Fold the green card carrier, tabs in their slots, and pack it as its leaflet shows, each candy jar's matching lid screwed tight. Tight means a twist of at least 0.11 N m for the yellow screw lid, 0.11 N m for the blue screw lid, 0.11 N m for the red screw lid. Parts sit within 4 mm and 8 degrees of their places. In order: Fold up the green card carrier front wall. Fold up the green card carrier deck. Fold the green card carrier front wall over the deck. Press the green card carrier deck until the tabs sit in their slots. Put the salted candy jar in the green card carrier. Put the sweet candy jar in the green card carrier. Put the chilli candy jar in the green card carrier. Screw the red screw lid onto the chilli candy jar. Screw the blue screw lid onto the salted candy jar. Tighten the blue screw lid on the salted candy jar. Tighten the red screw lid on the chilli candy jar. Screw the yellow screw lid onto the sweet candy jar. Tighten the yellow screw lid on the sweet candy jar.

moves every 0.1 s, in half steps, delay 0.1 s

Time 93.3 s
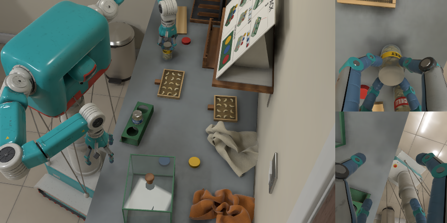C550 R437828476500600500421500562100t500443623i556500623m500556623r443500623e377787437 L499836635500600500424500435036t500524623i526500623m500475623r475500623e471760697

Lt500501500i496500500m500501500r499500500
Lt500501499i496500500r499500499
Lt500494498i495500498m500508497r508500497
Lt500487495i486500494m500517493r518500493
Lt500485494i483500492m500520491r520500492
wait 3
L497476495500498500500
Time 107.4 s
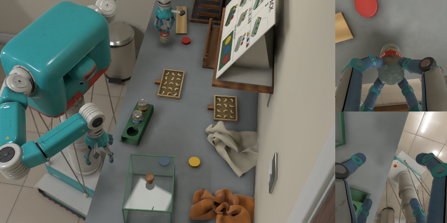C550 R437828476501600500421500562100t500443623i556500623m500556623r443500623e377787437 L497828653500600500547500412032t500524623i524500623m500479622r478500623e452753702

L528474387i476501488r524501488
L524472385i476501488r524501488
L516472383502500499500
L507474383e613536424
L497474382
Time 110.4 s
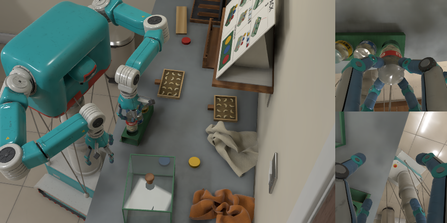C550 R437828476500600500421500562100t500443623i556500623m500556623r443500623e377787437 L465820513499600499547500412032t500524623i524500623m500479622r479500623e488770581

Li476502488m501522489r523502488
L498502501i476502488m501522489r523502488
L500514500i476502488m501522489r523502488
L503522501498500501500i476502488m501522489r523502488
L501518502i476502488m501522489r523502488
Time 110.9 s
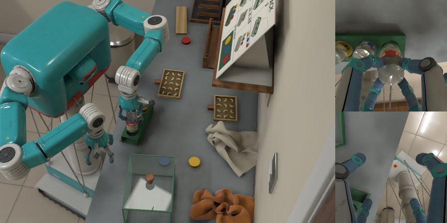C550 R437828476500600500421500562100t500443623i556500623m500556623r443500623e377787437 L465823513499600499547500412032t500524623i524500623m500479622r479500623e489771581

L498512501i476502488m501522489r523502488
L497510499i476502488m501522489r523502488
L498512501i476502488m501522489r523502488
L499514503i476502488m501522489r523502488
L498510501i476502488m501522489r523502488
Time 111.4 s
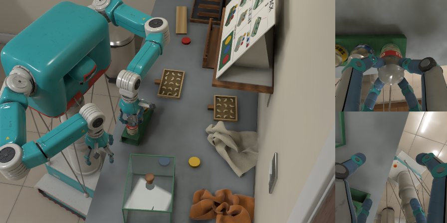C550 R437828476500600500421500562100t500443623i556500623m500556623r443500623e377787437 L465827513499600499547499412032t500524623i524500623m500479622r479500623e489774582

Li476502488m501522489r523502488
L500498500i476502488m501522489r523502488
Li476502488m501522489r523502488
Li476502488m501522489r523502488
L498496501i476502488m501522489r523502488
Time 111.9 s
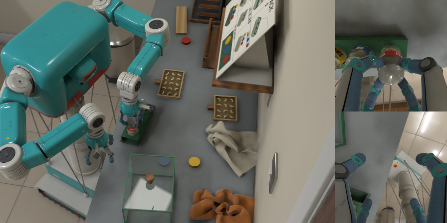C550 R437828476500600500421500562100t500443623i556500623m500556623r443500623e377787437 L466828513499600499547499412032t500524623i524500623m500479622r479500623e489774581

L498498501i476502488m501522489r523502488
L498512501i476502488m501522489r523502488
L498526501i476502488m501522489r523502488
L498526501i476502488m501522489r523502488
L498520501i476502488m501522489r523503488
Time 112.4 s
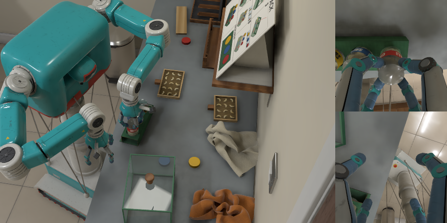C550 R437828476500600500421500562100t500443623i556500623m500556623r443500623e377787437 L466832513499600499547499412032t500524623i524500623m500479622r479500623e490777581

L498516501i476503488m501522489r523503488
L498510501i476503488m501522489r523503488
L498504501i476503488m501522489r523503488
Li476503488m501522489r523503488
Li476503488m501522489r523503488
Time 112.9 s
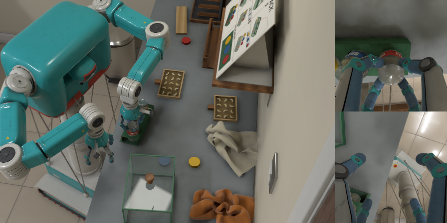C550 R437828476500600500421500562100t500443623i556500623m500556623r443500623e377787437 L465835513499600499547499412032t500524623i524500623m500479622r478500623e490778581

Li476503488m501522489r523503488
Rt500505500i497500500m500497500r504500500 Lt500487494i481502492m501517492r518502492
Rt500513500i489500500m500489500r512500500 Lt500496499i493501498m500506498r506501498
Ri489500500m500489500 Lt500501500i501500500m500499500r499500500
Ri490500500m500490500r510500500 Lt500502500i502500500m500498500r498500500
Rt500504500i496500500m500496500r505500500 Lt500503500i503500500m500497500r497500500
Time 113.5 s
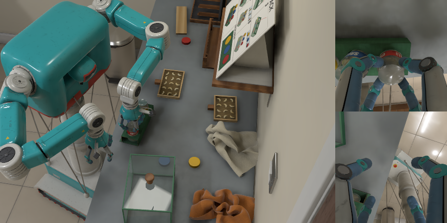C550 R437828476500600500421500562076t500456623i545500623m500545623r455500623e377787437 L465836513499600499547499412036t500526623i526500623m500476623r476500623e490778581

Rt500495500i495500500m500495500r505500500 Lt500504500i504500500m500497500r497500500
Rt500506499i481500496m500481496r519500496 Lt500512500i512500500m500486500r485500500
Rt500505499i493500499m500493499r507500499 L498498501t500517500i517500500m500480500r480500500
Rt500516497i484500496m500484496r515500496 Li515500500m500483500
Rt500498500i509500501m500509501r490500501 Lr491500500
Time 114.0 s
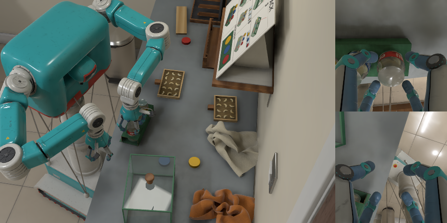C550 R437828476500600500421500562057t500462622i532500622m500532622r468500621e377787437 L466836513499600499547499412069t500542623i540500623m500459623r459500624e490778581

Rt500495501r489500502 Lm500496500
Ri512500502m500512502 Lr499500500
hold
hold
hold
hold
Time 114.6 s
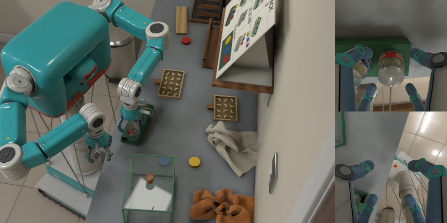C550 R437828476500600500421500562071t500458623i542500623m500542623r457500623e377787437 L466836513499600499547499412075t500544623i545500623m500456623r456500623e490778581

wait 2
L498494501
L498476501
R499498503500504500500 L500458504500498500500
R504498507500526500500 L507454521500492500500
R511496512500552500500 L516462544500484500500
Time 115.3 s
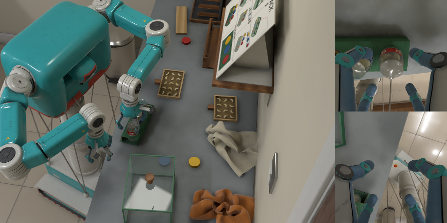C550 R438829477500600500430500572071t500458623i542500623m500542623r457500623e377787437 L467828516499600499551499414075t500544623i545500623m500456623r456500623e491775583

R516496516500568500500 L527476575502472499500
R515498519500574500500 L536488599502462499500
R515498519500578500500 L539492612500458500500
R517498518501578502500 L540492613500458500500
R517498518501578502500 L540492613503458501500
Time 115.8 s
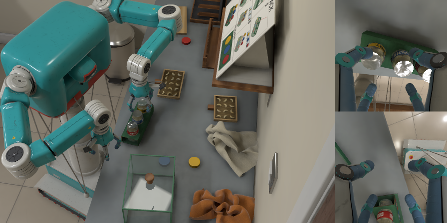C550 R442829481500600500485500599071t500458623i542500623m500542623r457500623e384788439 L476826540500600498575499434075t500544623i545500623m500456623r456500623e504771607

R515498519498578501500 L541492612503456501500
R515498519498578501500 L541494612503456501500
R517498518500578500500 L540494613502458499500
R519498517500578500500 L539494612502458499500
R522498515500574500500 L540496613501458502500
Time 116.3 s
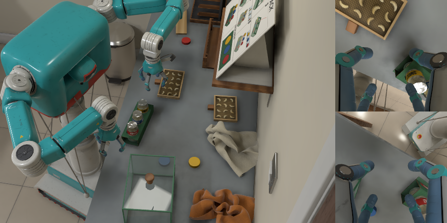C550 R448829485500600500560500580071t500458623i542500623m500542623r457500623e391788441 L488825573500600499596500473075t500544623i545500623m500456623r456500623e508769639

R542502513500556500500 L541500615501458502500
R563508510500534500500 L542502614502458499500e461486621
R582514506500514500500 L540502611502458499500
R592514503 L540504611501456502500
R592518500499500498500 L540504613501456502500
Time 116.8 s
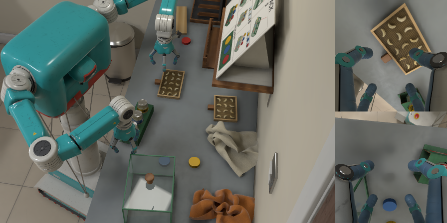C550 R468832487499600501576500565071t500458623i542500623m500542623r457500623e405790449 L500826603499600499599501513075t500544623i545500623m500456623r456500623e497766673

R587520499 L540506611502458499500
R579522494 L540510611502458499500
R573524490 L540514611500458500500
R570526490 L540520611500456500500
R566526490 L538526607502458499500
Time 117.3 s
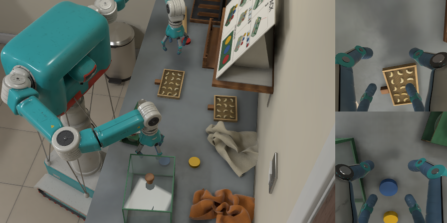C550 R489839485499600501576500565071t500458623i542500623m500542623r457500623e419792461 L511831633500600499586501551075t500544623i545500623m500456623r456500623e477763694

R557524490 L538532607502458499500
R543518491 L537538605500458500500
R523508496497500499500 L535540597500460500500
L532538588502462499500
R500498500499500498500 L524528567502470499500
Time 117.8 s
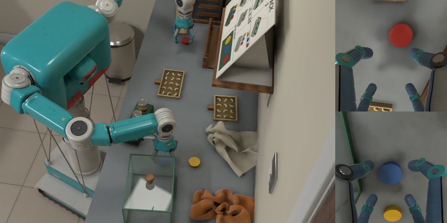C550 R497843484499600500576501565071t500458623i542500623m500542623r457500623e426793470 L520840657500600500564500577075t500544623i545500623m500456623r456500623e467761699

L515518547500480500500
L507508524
hold
L498498501502500499500
hold
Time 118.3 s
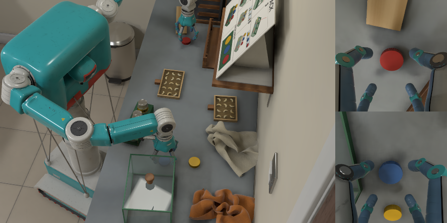C550 R497843484500600500576500565071t500458623i542500623m500542623r457500623e426793470 L522843664500600500557500582075t500544623i545500623m500456623r456500623e467761700

hold
R498514501t500504500i496500500m500496500r504500500 L499516498t500496500i496500500m500504500r504500500
R498532501i494500499m500494499r506500499e498512501 L499534498t500495500i495500500m500505500r505500500
R500538500t500514497i480500496m500480496r520500496 L500540500t500495500i495500500m500505500r505500500
R500530500t500504500i495500500m500495500r505500500 L498534501t500499500i498500500m500502500r502500500
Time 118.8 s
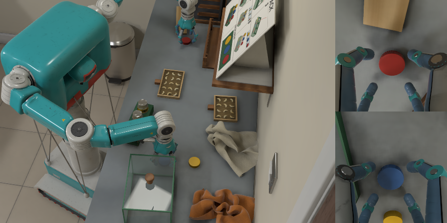C550 R497849483499600500576500565058t500464623i535500622m500535622r465500622e426795470 L522849663500600500557500582067t500540623i541500623m500459623r460500624e469762699

R498518501t500499500i503500501m500503501r497500501 L498520501t500494499i491500499m500509499r509500498
Rt500495501 Lt500498500i498500500m500502500r502500500
L498498501t500493499i491500498m500510498r510500498
Rr498500500 Lt500501500i502500500m500498500r498500500
Rt500504500i496500500m500496500r505500500 Lt500497501i497500501m500503501r503500501
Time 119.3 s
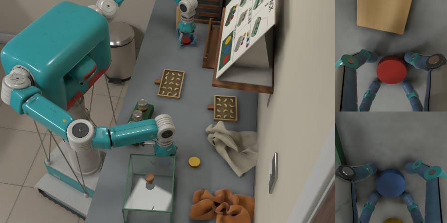C550 R497851484500600500576500565061t500463623i537500623m500537623r463500623e426796470 L522852663500600500557500582056t500535622i535500622m500466622r466500622e470763698

Rr505500500 Lt500497501i497500501m500503501r503500501
Rt500504500i495500500m500495500r505500500
Rt500504500i495500500m500495500r505500500 Lt500495500i495500500m500505500r505500500
Rt500504500i495500500m500495500r505500500 Lt500495500i495500500m500505500r505500500
Rt500504500i495500500m500495500r505500500 Lt500495500i495500500m500505500r505500500
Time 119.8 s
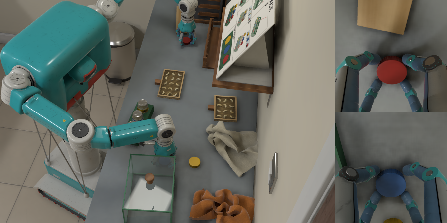C550 R497851484500600500576500565048t500469623i531500623m500531623r470500623e426796470 L522852663500600500557500582045t500529623i529500623m500471623r471500623e470763698

Rt500504500i495500500m500495500r505500500 Lt500495500i495500500m500505500r505500500
Rt500504500i495500500m500495500r505500500 Lt500499500i499500500m500502500r502500500
Rt500504500i501500500m500495500r501500500 Lt500493497i490500496m500511496r511500496
Rt500503499i494500498m500495498r506500498 Lt500486494i480500491m500520491r520500491
Rt500509496i484500494m500486494r516500493 Lt500482492i475500488m500526488r525500488
Rt500516493i476500489m500477489r524500489 Lm500524489
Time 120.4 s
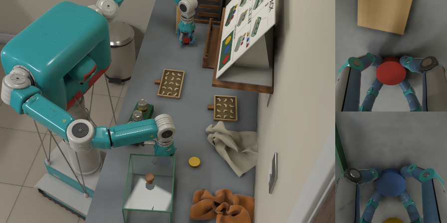C550 R497851484500600500576500565040t500473623i527500623m500526623r473500623e426796470 L522852663500600500557500582039t500526623i527500623m500474623r475500623e470763698

Rt500517493i475500489m500477489r525500488 Lm500524489r523500489
Ri476500489r524500489
hold
hold
R499476505 L495476491
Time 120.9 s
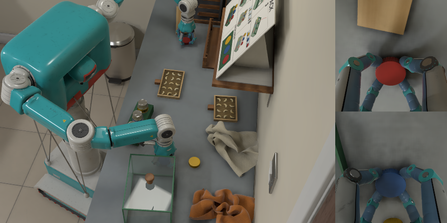C550 R497851484499600500576500565038t500473623i526500622m500525622r474500623e426796470 L522852663500600500557500582039t500526623i527500623m500474623r475500623e470763698

R498452513 L491456475
R491434528 L482452444500504500500
R484428544500496500500 L472458410500506500500
R482432549500484500500 L468460392500508500500
R481442548500468500500 L467460390500508500500
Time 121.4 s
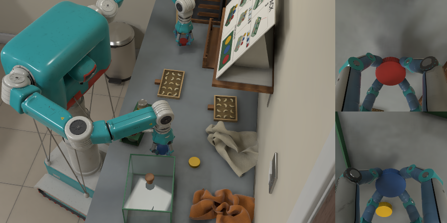C550 R494835493500600500571500571038t500473623i526500622m500525622r474500623e426790469 L516841643500600500561500579039t500526623i527500623m500474623r475500623e473763697

R476454546500444500500 L466458388500508500500e553514467
R472460544501422502500 L466458388500508500500e560510456
R473466541501410502500 L466458388500506500500e567510443
R475468540501406502500 L465460391499506503500e568508433
R473470541502406499500 L467460390498508501500
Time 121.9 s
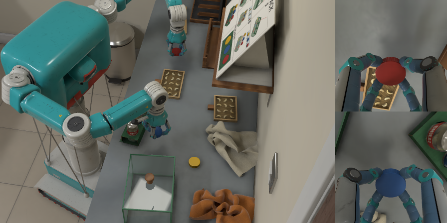C550 R487825504500600500502500600038t500473623i526500622m500525622r474500623e426785469 L507830612500600500566500575039t500526623i527500623m500474623r475500623e489766684

R473468541502406499500e499480498 L466460388500508500500
R472472539500406500500 L467462394500506500500
R474474538500404500500 L470464404500506500500
R473480537500404500500 L476472426498506501500
R473486534500406500500i477499489m500479490r524499489e497474499 L483480450m501524489
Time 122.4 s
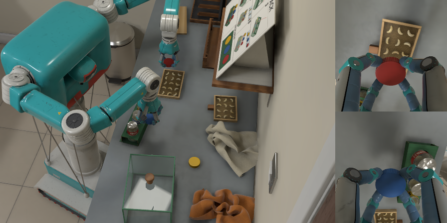C550 R481820513500600500430500571038t500473623i526500622m500525622r474500623e426781469 L500822589500600500570500571039t500526623i527500623m500474623r475500623e503766661

R473492534500406500500i477499489r524499489e497472499 L491488475m501524489
R474492531500406500500i477499489r524499489e501492502 Lm501524489
R474496531501406502500i477499489r524499489e501504502 Lm502524489
R474494531500406500500i477498489r524498489e502502503 Lm502524489
R474494531502408499500i477498489r524498489 Lm502524489
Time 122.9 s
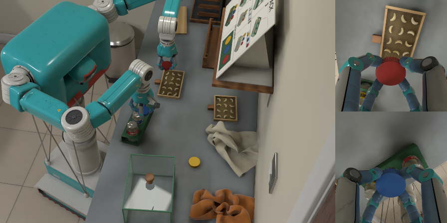C550 R474818522500600500400500491038t500473623i526500622m500525622r474500623e426778469 L499821586500600500570501571039t500526623i527500623m500474623r475500623e504765658

R475496528500414500500t500517492i477498489r524498489 Lm502524489
R481496523500430500500i477498489r524498489 Lm502524489
R487494517500450500500i477498489r524498489 Lm502524489
R492496509500472500500i477498489r524498489 Lm502524489
Ri477498490r524498490 Lm502524489
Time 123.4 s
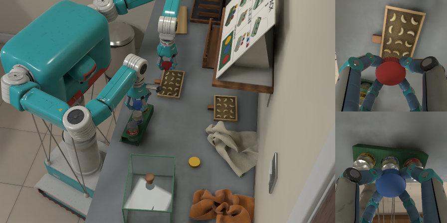C550 R470818527500600500420500440038t500473622i526500622m500525622r474500623e427779471 L499821586499600500570501571039t500526623i527500623m500474623r475500623e504765658

R498498501i477498490r524498490 Lm502524489
Ri477498489r524498489 Lm502524489
R497500502i477498489r524498489 Lm502524489
R490516503497500490500i477498490r524498489 Lm502524489
R484532504495500480500i477498490r524498489 Lm502524489
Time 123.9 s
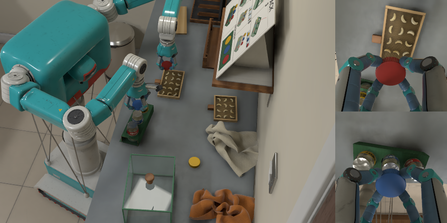C550 R469820527503600499421501439038t500473622i526500622m500525622r474500623e426780470 L499821586499600500570501571039t500526623i527500623m500474623r475500623e504765658

R481540504492500474500i477498490r524498489 Lm502524489
R481540504493500476500i477498490r524498489 Lm502524489
R487530505496500484500i477498490r524498489 Lm503524489
R492520502i477498490r524498489 Lm503524489
R498512501499500498500i477498490r524498489 Lm503524489
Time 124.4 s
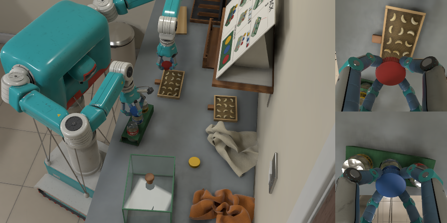C550 R467829528519598494422512439038t500473622i526500622m500525622r474500623e424784467 L499821586499600500570501571039t500526623i527500623m500474623r475500623e504765658

R502510499i477498490r524498489 Lm503524489
R506504499i477498490r524498489 Lm503524489
R508500498i477498490r524497489 Lm503524489
R508498498502500508500i477497490r524497489 Lm503524489r522500490
R506500499505500518500i477497490r524497489 Lm503524489
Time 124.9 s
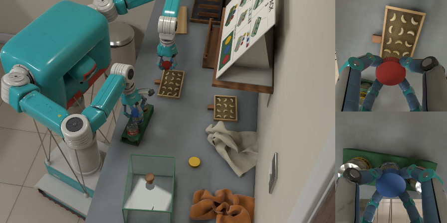C550 R468831527517598495421510439038t500474622i526500622m500525622r474500623e424785467 L499821586500600500570501571039t500526623i527500623m500474623r475500623e504765658

R504500500507500524500i477497490r524497489 Lm503524489
R502502499508500526500i477497490r524497489 Lm503524489
R500506500505500518500i477497490r524497489 Lm503524489
R497508502502508508500i477497490r524497489 Lm503524489
R494508501501542502500i477497490r524497489 Lm503524489
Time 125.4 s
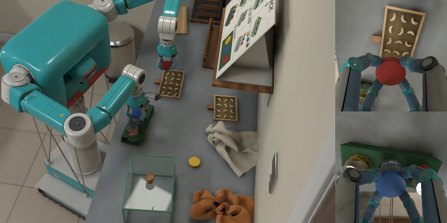C550 R469832527500600500417500444038t500474622i526500622m500525622r474500623e426787469 L499821586500600500570501571039t500526623i527500623m500474623r475500623e504765658

R495510503501580502500t500516493i477497490r524497489 Lm503524489
R497510502499598503500i477497490r524497489 Lm503524489
R497510502499602503500i477497490m500479491r523497489 Lm504524489
R497508502498604501500i477497490r523497489 Lm504524489
R497508502498604501500i477497490r523497489 Lm504524489
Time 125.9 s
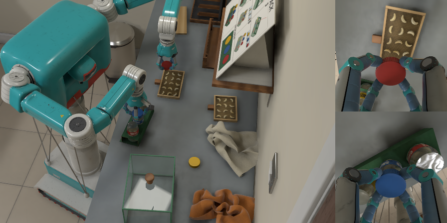C550 R469832527500600500405500530038t500473622i526500622m500525622r474500622e426788469 L499821586500600500570501571039t500526623i527500623m500474623r475500623e504765658

R497508502501604502500i477497490r523497490e501504502 Lm504524489
R496508500501604502500i477497490r523497490 Lm504524489
R496508500500604500500i477497490r523497490 Lm504524489
R496508500498604501500i477497490r523497489 Lm504524489
R497508499499602503500i477497490r523497489 Lm504524489
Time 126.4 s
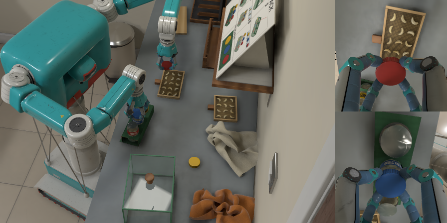C550 R469832527500600500469500595038t500473622i526500622m500525622r474500622e426789470 L499821586500600500570501571039t500526623i527500623m500474623r475500623e504765658

R497508499501602502500i477496490r524496489 Lm504524489
R497508499501604502500t500517493i477496490r524496490 Lm504524489
R497508499501604502500i477496490r524496490 Lm504524489
R496508500498604501500i477496490r524496490 Lm504524489
R495508499498604501500i477496490r524496489 Lm504524489
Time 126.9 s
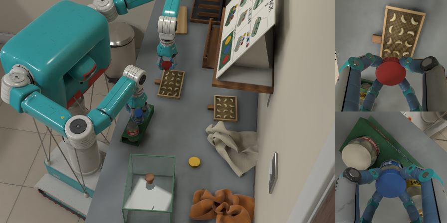C550 R469832527500600500551500586038t500474622i526500622m500525622r474500623e426791470 L499821586500600500570501571039t500526623i527500623m500474623r475500623e504765658

R495508499501604502500i477496490r524496489e500506500 Li475500488m504524489
R495508499501604502500i477496490r524496489 Lm504524489
R496508500498604501500i477496489r524496489 Lm504524489
R496508500498602501500i477496489r524496489 Lm504524489
R496508500501602502500i477496489r524496489e496508498 Lm504524489
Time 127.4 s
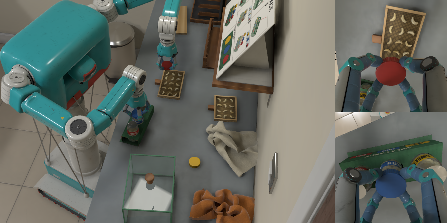C550 R469832527500600500600500509038t500474622i526500622m500525622r474500622e426791470 L499821586500600500570501571039t500526623i527500623m500474623r475500623e504765658

R496508500501604502500i477496490r524496490e497488495 Lm504524489
R496508500498604501500i477496490r524496490e496488493 Lm504524489r521500490
R496508500498604501500i477496490r524496490e498500497 Lm504524489
R496508500500604500500i477496490r524496489e500506500 Lm504524489
R496508500500602500500i477496490r524496489 Lm504524489
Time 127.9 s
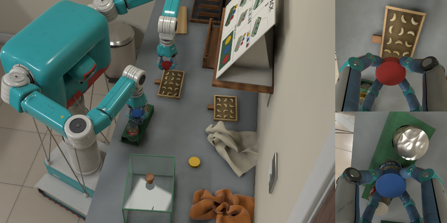C550 R469832527500600500558500419038t500474622i526500622m500525622r474500622e426789469 L499821586500600500570501571039t500526623i527500623m500474623r475500623e504765658

R496504500501602502500i477496490r524496489 Lm504524489
R494500501501596502500i477496490r524496489 Lm504524488
R497500502498562501500i477496490r524496489 Lm504524488
R497500502498524501500i477496490r524496490 Lm504524489
Ri477496490r524496490 Lm505524489
